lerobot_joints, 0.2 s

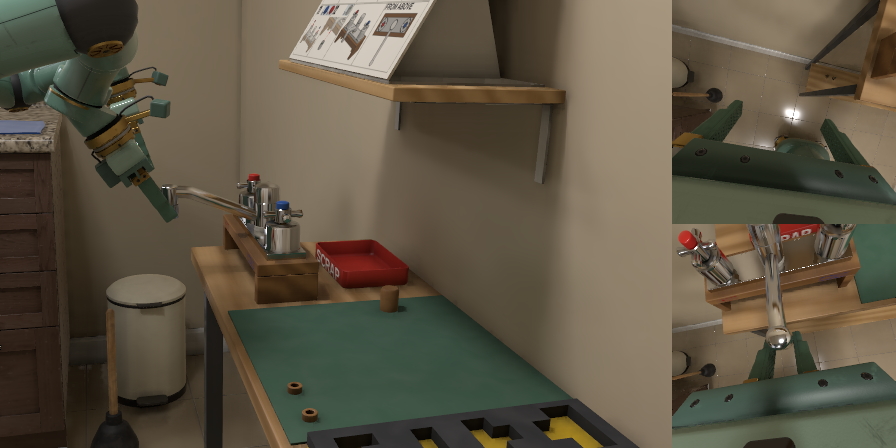R joints 125 17 -112 124 -142 90 85, 483 -36 104, 57 2 -82, 4 -100 1, 25. L joints 72 68 -48 129 113 -117 -87, 473 309 120, 34 -1 -94, 0 -100 0, 110. Torso joints 228. Base. Camera 390 -1170 385, 30 92 -25, 95 -29 4
{"right_j1.pos": 125.4, "right_j2.pos": 16.6, "right_j3.pos": -112.2, "right_j4.pos": 124.4, "right_j5.pos": -141.8, "right_j6.pos": 89.6, "right_j7.pos": 84.6, "right_grip.pos": 23, "left_j1.pos": 72.2, "left_j2.pos": 68.4, "left_j3.pos": -47.5, "left_j4.pos": 129.3, "left_j5.pos": 112.9, "left_j6.pos": -117.4, "left_j7.pos": -87.2, "left_grip.pos": 100, "t1.pos": 227.7, "forward.pos": 0.0, "left.pos": 0.0, "turn_left.pos": 0.0}

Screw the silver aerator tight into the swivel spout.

{"right_j1.pos": 124.2, "right_j2.pos": 29.2, "right_j3.pos": -113.6, "right_j4.pos": 127.6, "right_j5.pos": -137.3, "right_j6.pos": 66.4, "right_j7.pos": 60.3, "right_grip.pos": 0, "left_j1.pos": 72.1, "left_j2.pos": 68.3, "left_j3.pos": -47.6, "left_j4.pos": 129.3, "left_j5.pos": 112.7, "left_j6.pos": -117.4, "left_j7.pos": -87.3, "left_grip.pos": 100, "t1.pos": 228.3, "forward.pos": 0.0, "left.pos": 0.0, "turn_left.pos": 0.0}
